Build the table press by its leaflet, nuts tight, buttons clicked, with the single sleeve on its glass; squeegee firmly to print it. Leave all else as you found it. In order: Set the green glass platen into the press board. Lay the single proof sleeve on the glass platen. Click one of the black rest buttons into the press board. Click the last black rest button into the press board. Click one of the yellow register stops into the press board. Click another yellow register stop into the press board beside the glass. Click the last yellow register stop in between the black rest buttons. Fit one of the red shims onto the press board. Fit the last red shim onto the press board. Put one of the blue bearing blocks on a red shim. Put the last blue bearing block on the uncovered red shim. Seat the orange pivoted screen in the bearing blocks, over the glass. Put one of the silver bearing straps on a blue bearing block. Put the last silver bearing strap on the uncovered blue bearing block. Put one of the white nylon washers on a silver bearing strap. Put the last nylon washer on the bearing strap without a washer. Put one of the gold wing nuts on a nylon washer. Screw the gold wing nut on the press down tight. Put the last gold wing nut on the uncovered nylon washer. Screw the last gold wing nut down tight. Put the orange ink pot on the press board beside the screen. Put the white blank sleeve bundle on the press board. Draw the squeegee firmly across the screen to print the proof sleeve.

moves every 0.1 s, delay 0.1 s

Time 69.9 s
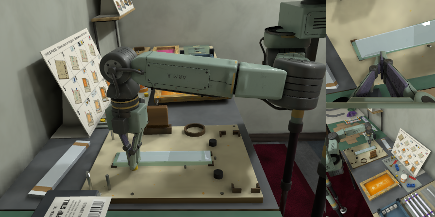C525 R473601396500600500594500467000e562552381

R500514500
hold
hold
R500503500
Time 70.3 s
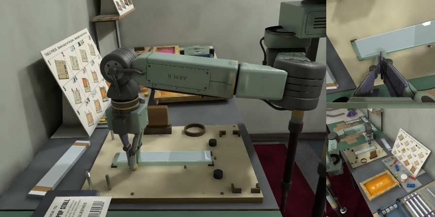C525 R473601396500600500594501467000e562552381

R500491500
R500476500
R501465504
R500467519500499500500
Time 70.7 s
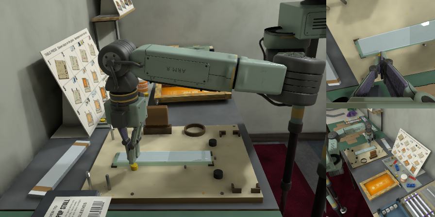C525 R473595396500600500594500467000e561549382

R501473535500498500530
R501477546500497500500
R502478550500497500500
R502480550500497499500
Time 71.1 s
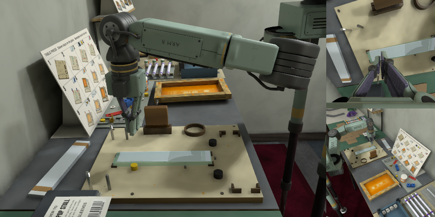C525 R473583412500600500596500470005e559542385

R502481547500497499500
R501485542500497500500
R501490538
R501495540501498500500
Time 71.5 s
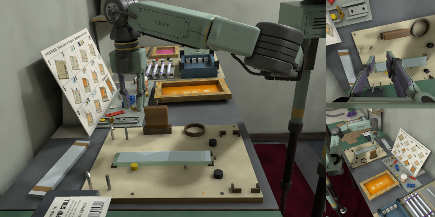C525 R474576431500600499597500475030e552536390

R502498545501497500500
R502501550501497500500
R502504554500497500500
R502508553500496500500
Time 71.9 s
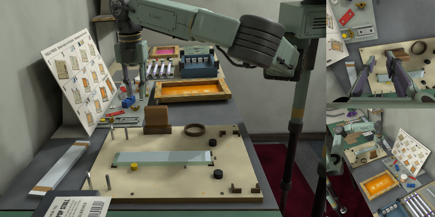C525 R474575448500600500598500478030e545533396

R502512553501496500500e478494522
R502514552501497500500
R502514552500497500500e472507524
R502514551500497500500e469516524
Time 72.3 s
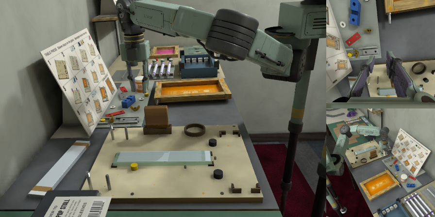C525 R474580473500600499599500483030e534530405

R502515552501497500500
R501515552501497500500
R502514552501497500500
R502515553501497501500
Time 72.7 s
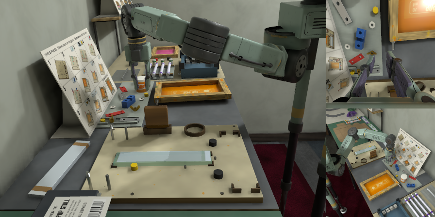C525 R474587496501600499599499488030e522534417

R502515551500497501500
R502514548
R502512546
R501509534
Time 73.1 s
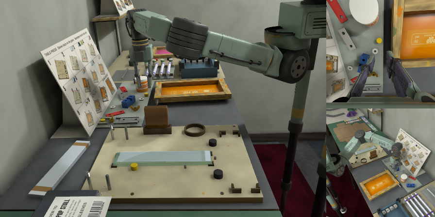C525 R474592515500600499600499492030e512536434

R500507522
R500507510
R500508503
R500506500
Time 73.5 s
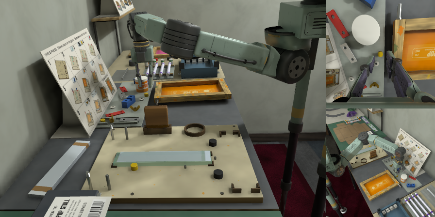C525 R475596526500600499600500492030e509537443

R500504499
hold
hold
hold
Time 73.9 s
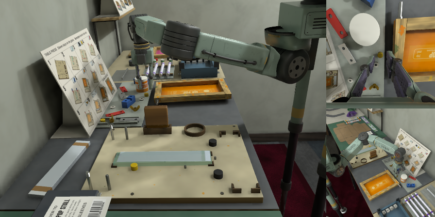C525 R475598526500600500600500491030e508538442

R499510500
R499518500
R499517501
R500511501
